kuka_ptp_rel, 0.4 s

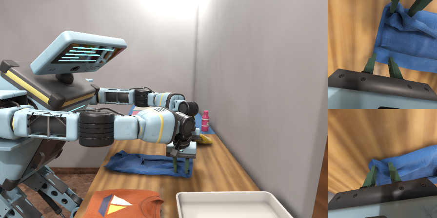R joints 125 12 -99 60 -77 75 -44, 643 -51 28, 0 19 -98, -100 0 0, 33. L joints 123 13 -92 55 99 -81 -49, 661 77 37, 0 -19 -98, -100 -1 0, 34. Torso joints 305. Base. Camera 672 -858 455, -12 97 -22, 99 13 2

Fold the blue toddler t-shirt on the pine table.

R: PTP_REL {A1 -0.52, A2 -0.04, A3 -0.15, A4 -0.09, A5 -0.29, A6 -0.50, A7 -0.08}
L: PTP_REL {A1 -0.70, A2 -0.20, A3 -2.11, A4 -0.32, A5 0.83, A6 2.21, A7 -0.44}
